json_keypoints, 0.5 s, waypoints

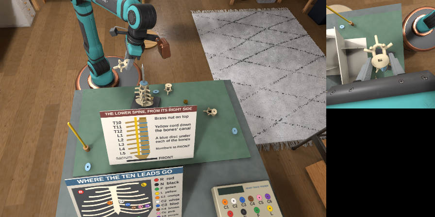R 248 546 364, 26 -21 -94, -63 -77 0, 43. Base. Camera 672 1024 989, -45 -29 -84, -60 80 4
{"arm": {"points": [217.2, 571.5, 477.0, 268.1, 570.5, 363.8, 228.0, 521.7, 363.9]}, "base": [0.0, 0.0, 0.000]}

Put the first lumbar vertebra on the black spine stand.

{"arm": {"points": [168.6, 571.7, 494.6, 207.7, 610.1, 383.8, 219.4, 552.2, 383.6]}, "base": [0.4, -0.3, 0.000]}
